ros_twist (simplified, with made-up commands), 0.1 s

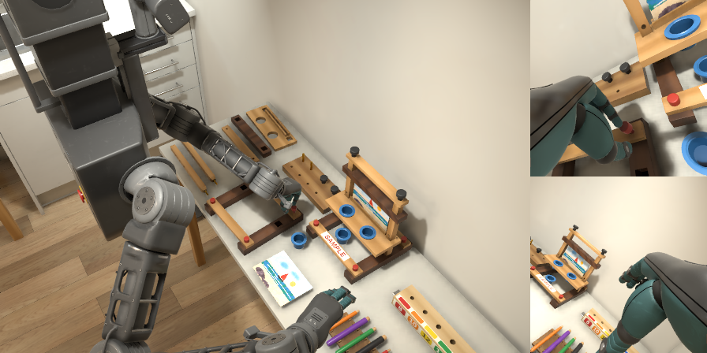R 236 -562 372, 39 14 -91, 86 30 41, 96, tips 15 -12 123, 21 106 124, 4 106 125, -13 107 122. L 469 -78 89, -1 3 -100, -95 -32 0, 14, tips 15 -27 124, 15 -67 126, 6 -44 74, -10 -40 66. Base. Camera -114 -946 1366, 34 59 -73, 85 -53 -3

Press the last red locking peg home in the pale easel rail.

right_twist: {linear: {x: 0.000, y: 0.000, z: 0.000}, angular: {x: 0.00, y: 0.00, z: 0.00}}
right_gripper: {position: 0.096}
right_thumb: {thumb_x: 0.000, thumb_y: 0.000, thumb_z: 0.000}
right_index: {index_x: 0.000, index_y: 0.000, index_z: 0.000}
right_middle: {middle_x: 0.000, middle_y: 0.000, middle_z: 0.000}
right_ring: {ring_x: 0.000, ring_y: 0.000, ring_z: 0.000}
left_twist: {linear: {x: -0.004, y: 0.003, z: -0.038}, angular: {x: -0.04, y: 0.01, z: 0.02}}
left_gripper: {position: 0.014}
left_thumb: {thumb_x: 0.000, thumb_y: 0.000, thumb_z: 0.000}
left_index: {index_x: 0.000, index_y: 0.000, index_z: 0.000}
left_middle: {middle_x: 0.000, middle_y: 0.000, middle_z: 0.000}
left_ring: {ring_x: 0.000, ring_y: 0.000, ring_z: 0.000}
cmd_vel: {linear: {x: 0.000, y: 0.000}, angular: {z: 0.00}}
